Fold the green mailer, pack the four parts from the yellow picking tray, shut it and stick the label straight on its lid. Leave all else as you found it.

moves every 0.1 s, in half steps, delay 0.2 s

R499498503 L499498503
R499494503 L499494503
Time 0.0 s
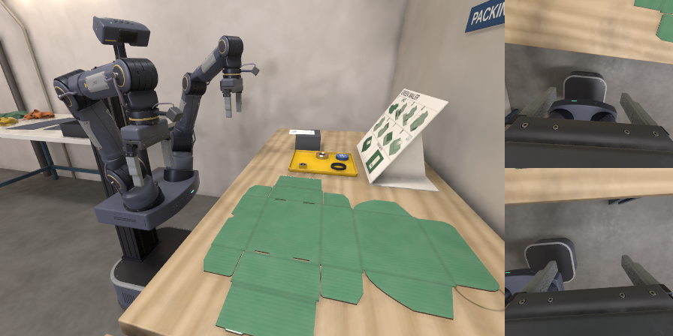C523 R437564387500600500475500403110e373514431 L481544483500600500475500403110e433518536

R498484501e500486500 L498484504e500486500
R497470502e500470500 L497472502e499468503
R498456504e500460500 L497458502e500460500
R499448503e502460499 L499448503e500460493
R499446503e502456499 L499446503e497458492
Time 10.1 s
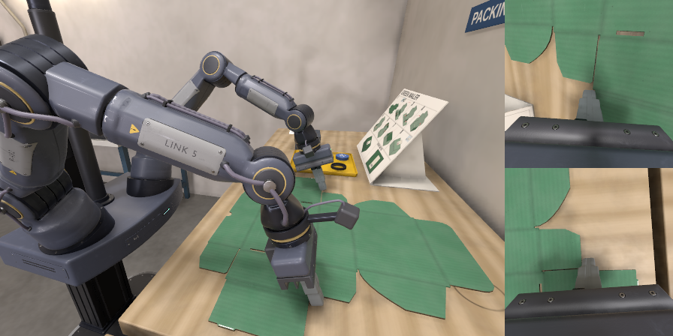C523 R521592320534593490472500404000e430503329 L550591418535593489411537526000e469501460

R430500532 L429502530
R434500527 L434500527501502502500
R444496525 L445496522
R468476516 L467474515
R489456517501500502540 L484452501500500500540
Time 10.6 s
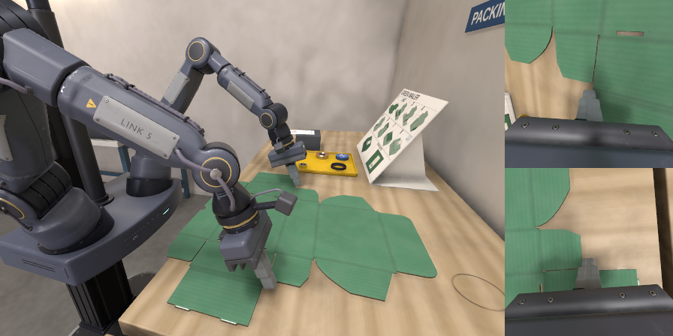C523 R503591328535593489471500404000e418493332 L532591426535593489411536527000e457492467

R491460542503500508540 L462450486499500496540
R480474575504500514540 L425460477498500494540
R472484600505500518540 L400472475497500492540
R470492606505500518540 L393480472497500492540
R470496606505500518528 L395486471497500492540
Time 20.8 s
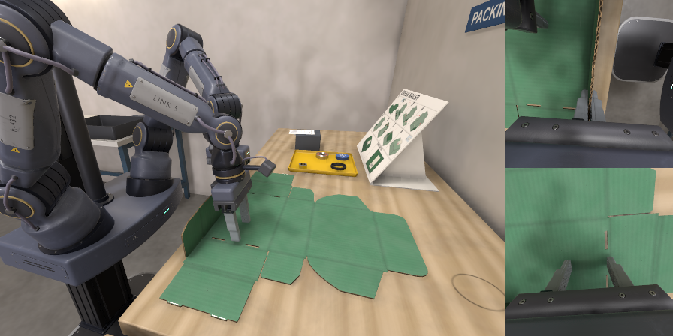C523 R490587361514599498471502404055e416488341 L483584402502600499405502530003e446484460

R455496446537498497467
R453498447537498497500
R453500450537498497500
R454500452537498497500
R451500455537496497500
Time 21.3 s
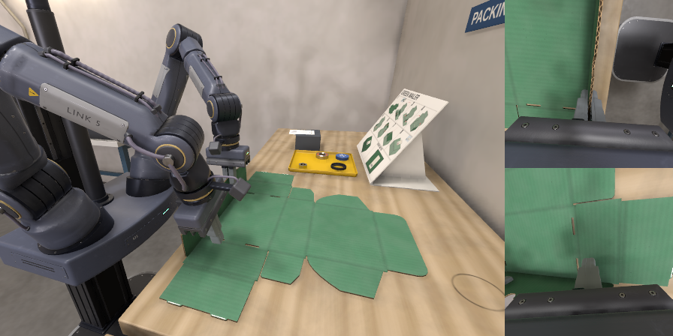C523 R478585346516594530473533410000e401489325 L483584402502600499405502530003e446484460

R443500468536496496500
R433502489534498494500
R427504517533500492500
R438502544526500492500
R478502558517498496500
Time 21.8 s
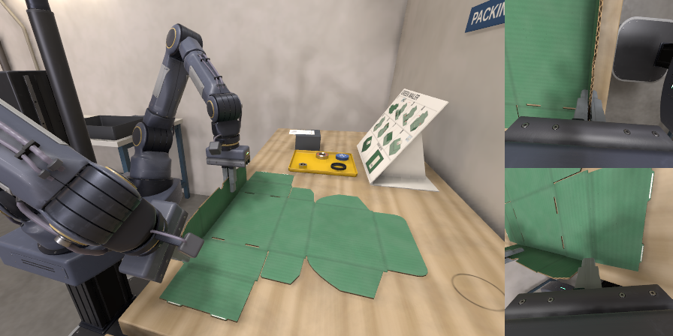C523 R462585338519578559477562425000e390491317 L483584402502600499405502530003e446485460

R520504559
R553502532502500499500
R567500504e542528477
R573500502500500500500
R576500517
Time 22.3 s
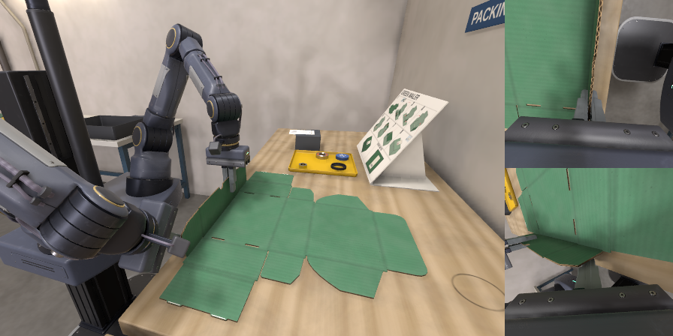C523 R465586349521571567479571432000e395494315 L482584402501600499405502530003e446485460

R565498544
R549498563
R524498568
R510496558
R516490513
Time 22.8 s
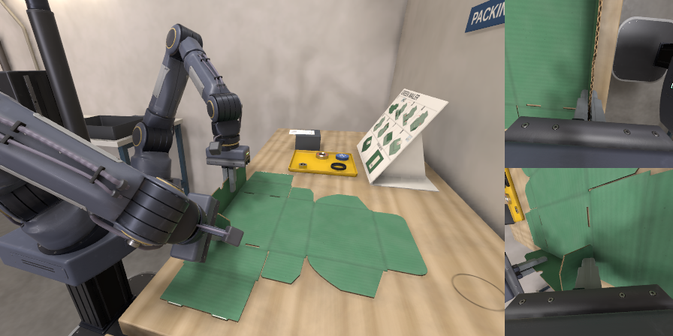C523 R480586357521571567479571432000e405498314 L483584402501600499405502530003e446485460

R530484469
R540476433
R543468416500500500540
R548464413496500501540
R558464417489500502540
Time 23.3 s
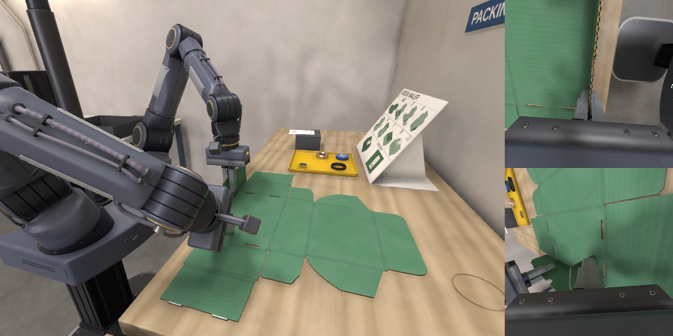C523 R488582354521571567479571432000e410500314 L482584402501600499405502530003e446485460

R571466434478500507540
R582470446471500510540
R579476460471500507540
R561482469476500507540
R533488485486500504540
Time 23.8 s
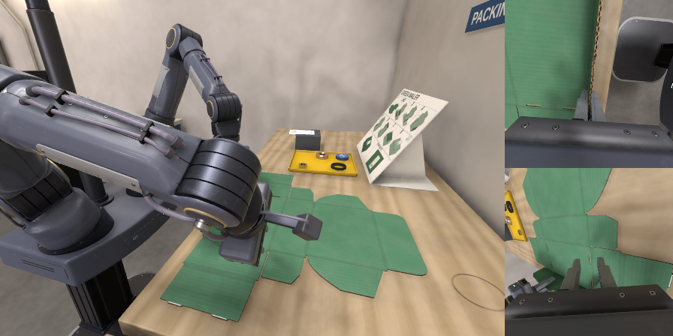C523 R505574336517580557476560423035e420505316 L482584402501600499405502530003e446485460

R511496498
R500498500499502498500
hold
hold
hold
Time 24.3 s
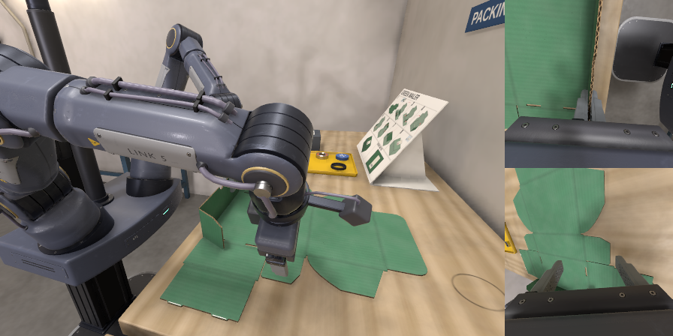C523 R513572331515587548474550417089e429509320 L482584402501600499405502530003e446485460

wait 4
L498488504503500508500e502502492
R499502503 L499470503504500514500
R499520503 L504452499504500514500
R501542504 L504446499504500514500
R503554512 L504448499504500514500
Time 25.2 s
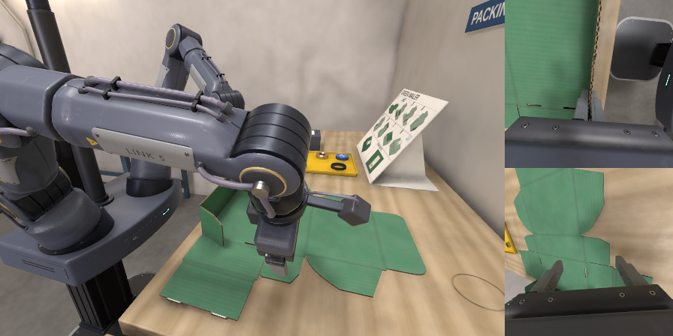C523 R513572331515587548474550417089e429509320 L483581402497600501405497530003e446485459

R505550523 L504456499503500512500
R510530537 L503474501
R513512544 L498494501
R506500532 L494516502499500496500
L492536503497500492500
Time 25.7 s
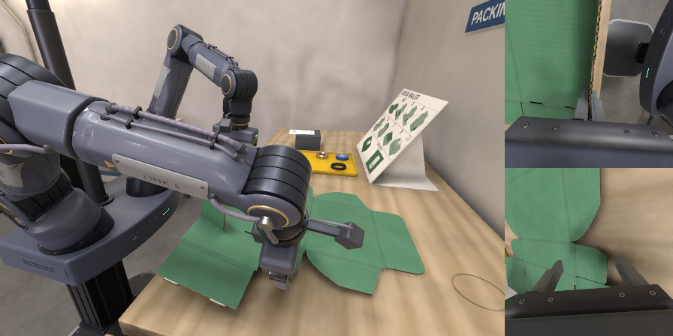C523 R515584337515586548474550417089e432512321 L484570402487599504405486530003e447485459

L491548501495500489500
R499496506500500500492 L493552500494500487500
R502488513 L494548502497502488500
R505478523500500500463 L492542503498502489500
R506466527 L494524502498500494500
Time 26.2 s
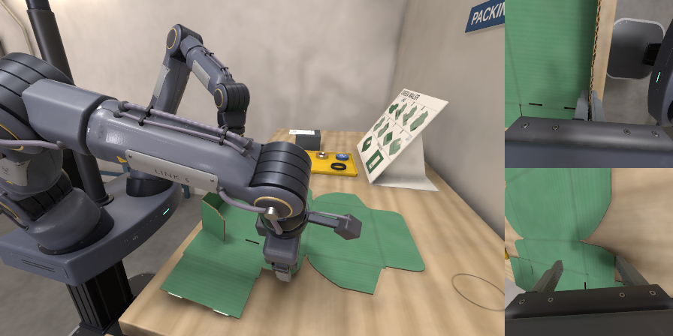C523 R516584340515587547474550417090e432511322 L483579402494600501405494529003e446485459

R503464527498500501467 L497508499
R504476521489500505500 L499506498500502500500
R504494517477500508489
R503504515471500510500
R502510513468500509493
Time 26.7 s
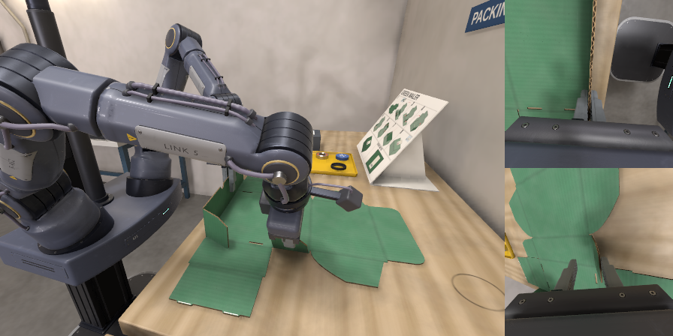C523 R518577345513590542473544414034e434508329 L482584403500600500404500529003e446484459

R503514508468500509500
R502514506468500509496
R501514504471500510500
R499510503474500508490
R497508495480500506500
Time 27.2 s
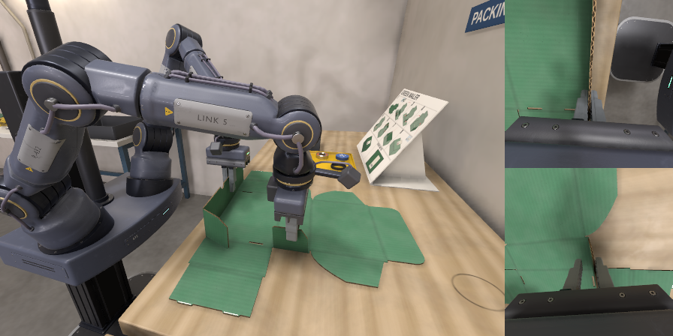C523 R519580348504599514471515406022e440507341 L482584403499600500404499529003e446485459

R495510489486500504496
R496508491492500503500
R496504491496500501497
hold
hold
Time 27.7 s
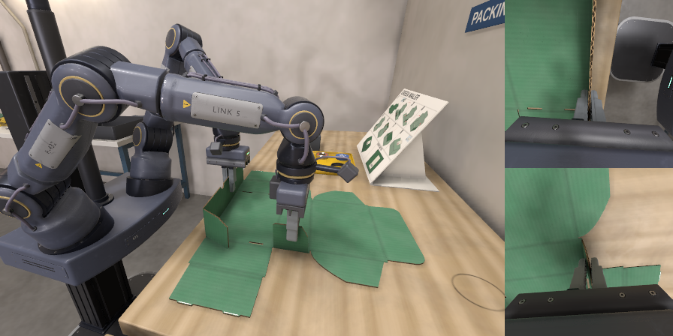C523 R518581347500600501471501404005e441507346 L482584403500600500404500529003e446485459

hold
hold
hold
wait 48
R494502492493500490497
R489498495490498478500
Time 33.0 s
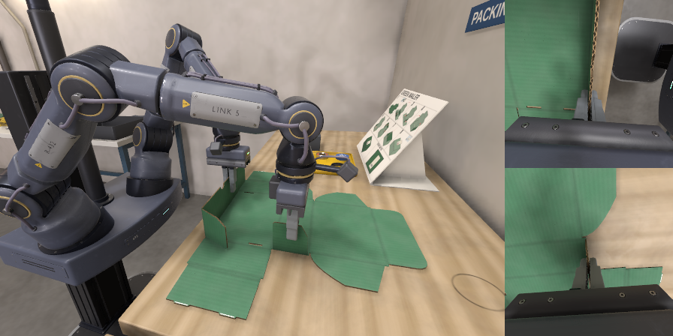C523 R518581347500600501471501404004e441507345 L483584402501600499404501529003e446484459

R486494497489496469500
R483490499487498463504
R481490500486498461500
R481492500487498463500
R480494499489498464500
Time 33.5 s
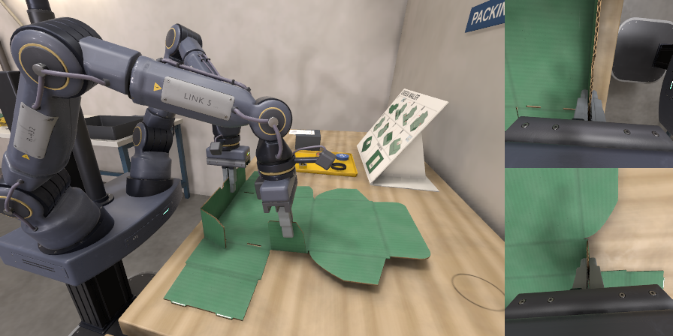C523 R516579347525597494473501404002e426493345 L482584402501600499404501529003e446484459

R477494501489498464500
R464498507492498474500
R450506511496498486500
R444516517497498495500
R441526522500496500500
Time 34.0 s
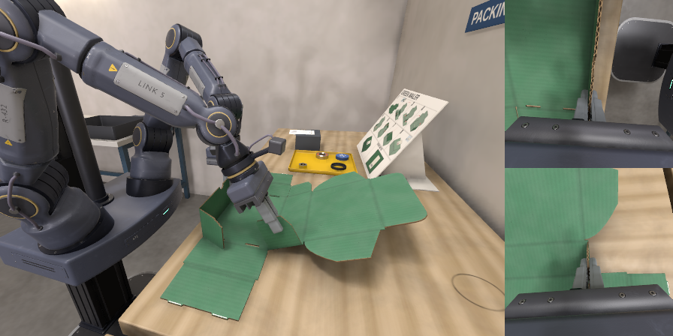C523 R510577348552584486472501404003e413484351 L482584403500600500405500530003e446484459

R442540524501496504504
R445552522501494504500
R454562518
R466564513501496509500
R482556509
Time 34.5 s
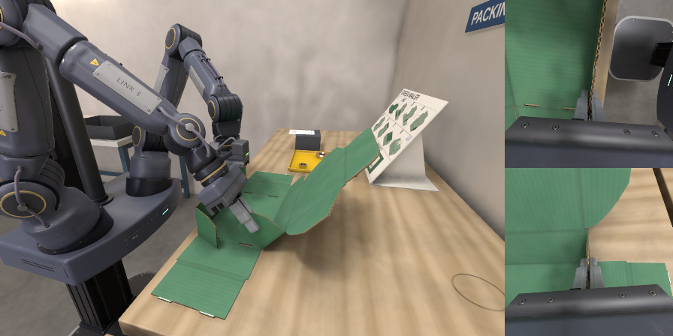C523 R498581351558580483472500404003e407480360 L481584403499600500405499530003e447485459

R492542503501498504500
hold
R498524501502498506504
hold
hold
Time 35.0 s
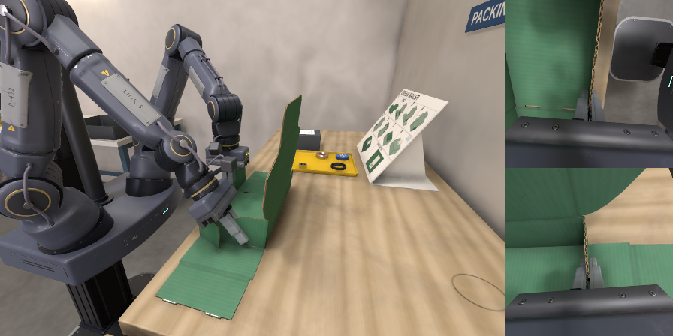C523 R494588353556581485473500404003e410481363 L482585403499600500405499530003e447485459

hold
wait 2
R496522501502504511500
R492526503505508518500
R492526503
R494522502504502509500
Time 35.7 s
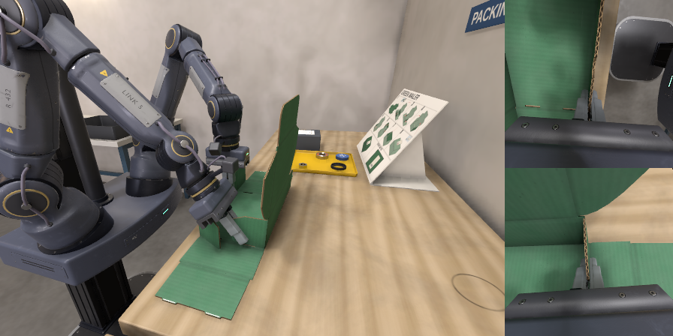C523 R494588353555582484473500404003e410482361 L482585403499600500405499530003e447485459

hold
hold
R497518499501500504490 L503504501499498498527
hold
R497518499
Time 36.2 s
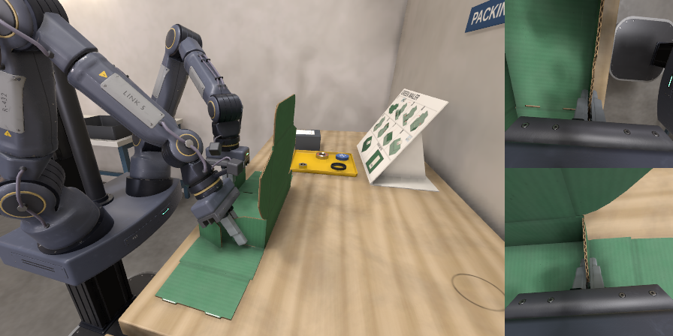C523 R494589353550585485471500404003e411482358 L482585403499600500405499530003e447485459

hold
hold
hold
L499494503500500500510
L503474512499496503500
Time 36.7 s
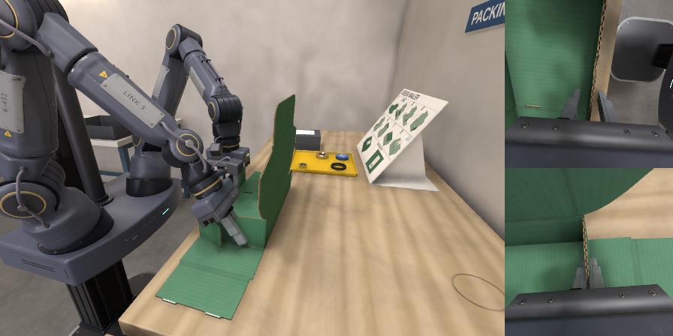C523 R494589353550585485471500404002e411482358 L482585403500600500404500529030e447485459

L508452523497488507500
L509442535495480511500
L507442543493472514500
L505450544492468517500
L503462544492468517460
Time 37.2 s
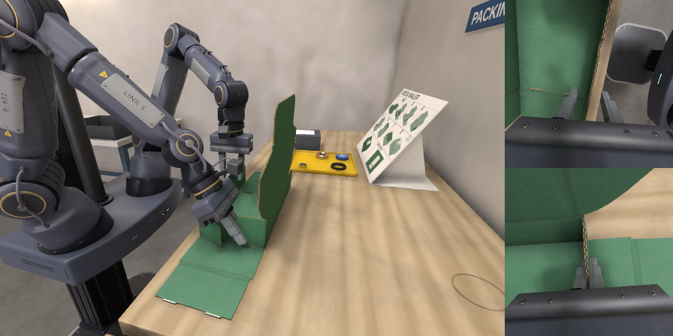C523 R494589353550585485471500404002e411482358 L484574410493600495401494516040e442483467

L499472542492468517500
L495480544492468517500
L492492546492468517500
L487502549492468517500
L484508549492468517500
